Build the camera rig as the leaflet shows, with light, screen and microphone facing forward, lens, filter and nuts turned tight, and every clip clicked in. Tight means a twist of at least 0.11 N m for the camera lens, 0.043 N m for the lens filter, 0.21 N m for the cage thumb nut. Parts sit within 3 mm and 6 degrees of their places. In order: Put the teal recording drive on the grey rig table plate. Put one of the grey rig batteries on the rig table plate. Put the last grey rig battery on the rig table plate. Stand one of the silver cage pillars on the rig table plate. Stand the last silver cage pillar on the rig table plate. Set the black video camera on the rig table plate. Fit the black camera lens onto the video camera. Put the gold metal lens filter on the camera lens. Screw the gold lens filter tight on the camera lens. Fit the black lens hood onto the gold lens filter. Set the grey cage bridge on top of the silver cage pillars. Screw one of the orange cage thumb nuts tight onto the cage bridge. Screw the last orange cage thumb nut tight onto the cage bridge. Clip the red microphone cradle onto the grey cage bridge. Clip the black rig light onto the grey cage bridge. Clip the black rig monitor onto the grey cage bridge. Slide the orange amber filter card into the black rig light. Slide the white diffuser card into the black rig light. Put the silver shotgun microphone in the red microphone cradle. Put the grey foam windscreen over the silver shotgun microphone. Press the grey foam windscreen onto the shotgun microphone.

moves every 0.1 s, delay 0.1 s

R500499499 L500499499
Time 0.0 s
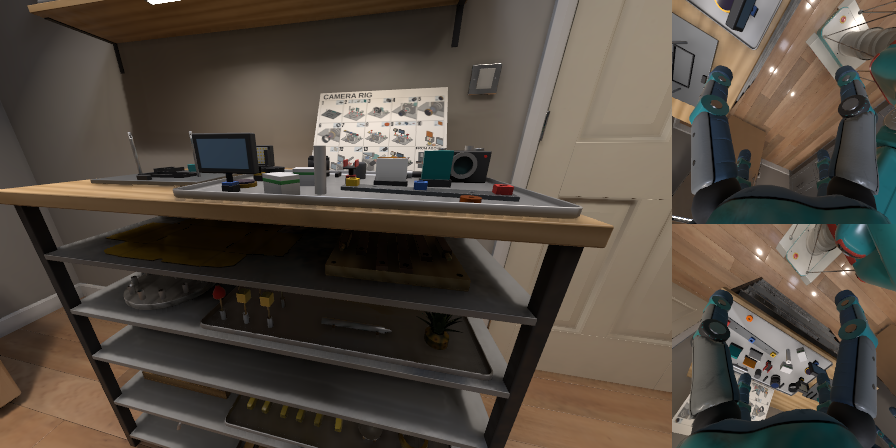C519 R526432291500600500407500537126t500427623i572500623m500572623r428500623e567406238 L422444323500600499593499463126t500573623i573500623m500427623r427500623e379424278 E521519

R500498499 L500498499
R500494499e504501506 L500495499e500495499
R499490499e507500510 L499490499e500490498
R500487499e506496510 L499486499e499487498
R500483499e505493509 L500483499e500484499
R499479499e503490509 L500479499e500481500
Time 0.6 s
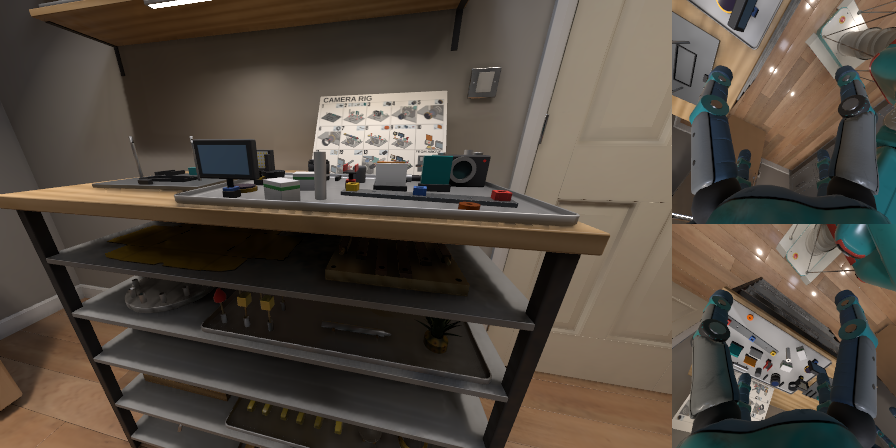C519 R526432291500600500407500537126t500427623i572500623m500572623r428500623e570409242 L422444323500600499593499463126t500573623i573500623m500427623r427500623e379423277 E521519

R499476499e501487508 L500476499e500479500
R500473499e498485507 L500473499e501477500
R500473499e497484505 L500473499e502477500
R500477499e498483502 L500476499e501479500
R500479500e499481500 L500479500e500481500
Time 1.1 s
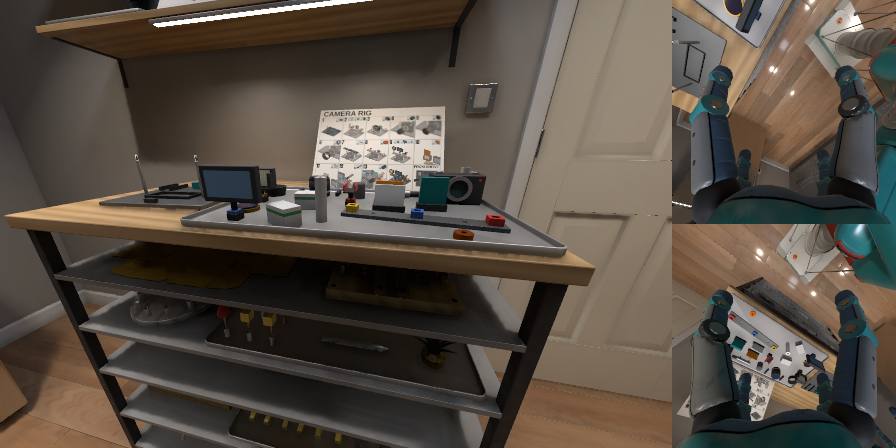C519 R526430290500600500407500537126t500427623i572500623m500572623r428500623e569412245 L422442323500600499593499463126t500573623i573500623m500427623r427500623e380423277 E521519

R500479500e499479499 L499479500e499480500
R499478499e499479499 L499478499e499479499
R499479499e500480500 L500479499e499480499
R500478499e500480500 L500478499e500480500
R500477500e499479498 L500477500e500479500
